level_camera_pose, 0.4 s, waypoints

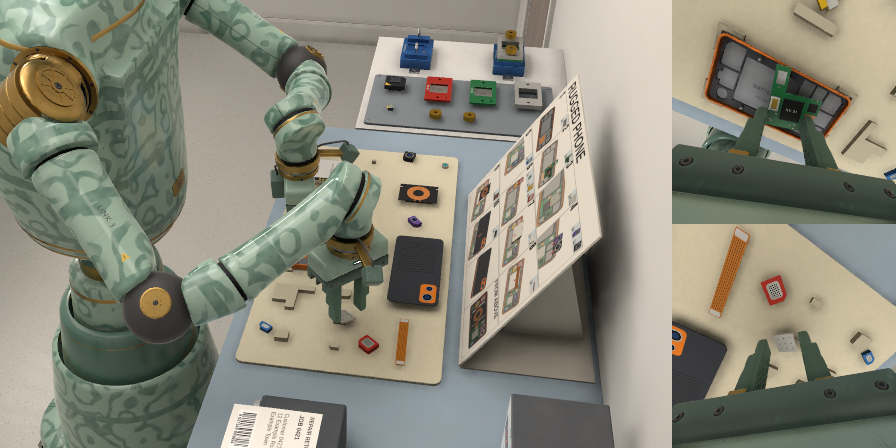R 17 884 918, -1 100 0, -82 0 -57, 35. L -55 880 1105, 3 100 5, 7 4 -100, 40. Base. Camera 924, 0 62 78, 100 0 0
R504721479499600500418500443035 L486720526503600505507504400040 B500500500

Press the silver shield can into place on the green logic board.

L482722521500600500484500401036
